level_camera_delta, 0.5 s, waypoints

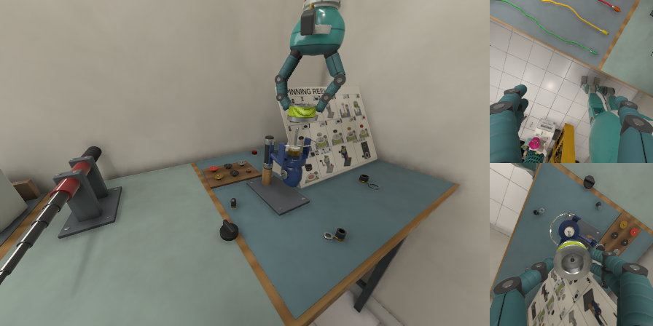R 124 36 363, -3 100 1, -88 -3 47, 50, tips 0 -33 145, 12 34 146, -12 34 146. L -369 -65 -211, 0 100 1, 62 0 78, 126, tips 0 75 145, 12 -74 147, -12 -74 147. Base. Head -46 26. Camera 272, 0 43 90, 100 0 0

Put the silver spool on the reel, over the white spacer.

R494502488500500500486t500514497i500489498m500489498 L500499499500502500500 B500500500 E502500
